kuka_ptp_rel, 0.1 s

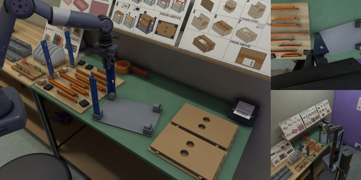R joints 8 45 62 0 74 -45, 602 -74 226, -1 0 -100, 60 -80 0, 12. Torso joints 540. Base. Camera 208 -949 817, 43 66 -62, 84 -54 2

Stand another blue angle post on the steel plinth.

PTP_REL {A1 -0.05, A2 -0.04, A3 0.14, A4 0.00, A5 -0.10, A6 0.05}
GRIP(19.7)
